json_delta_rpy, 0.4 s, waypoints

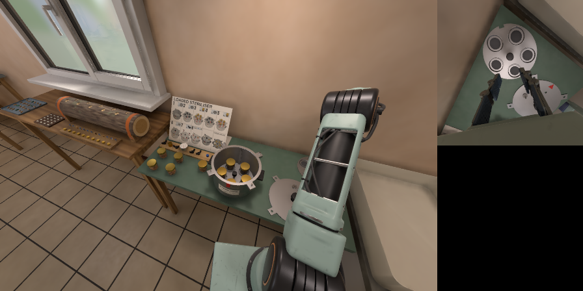R 553 -351 146, -1 0 -100, -84 -55 0, 49. Base. Camera 0 144 725, 70 7 -71, 11 -99 0

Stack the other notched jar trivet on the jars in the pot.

{"arm": {"position": {"x": 6.2, "y": -36.6, "z": -52.1}, "rotation": {"roll": -0.5, "pitch": -0.2, "yaw": 0.4}}, "base": {"forward": 0.0, "left": 0.2, "turn_left": 0.0}}
